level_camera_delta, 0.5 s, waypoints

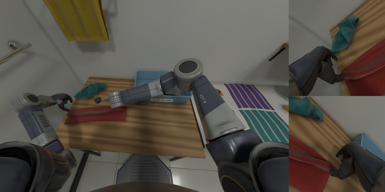R -149 548 364, -2 100 2, -9 -2 100, 28, tips 15 17 124, 15 76 126, 7 44 74, -10 40 66, -22 39 60. L -502 548 345, -3 100 2, 6 2 -100, 32, tips 15 -14 124, 15 -79 126, 6 -43 74, -10 -41 66, -21 -39 59. Base. Head 0 52. Camera 615, 0 79 61, 100 0 0

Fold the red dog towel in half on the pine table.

R443501477499501510499t500500500i500500500m500500500r500500500l500500500 L544501481501499489495t500498500i500502500r500501500l500500500 B500500500
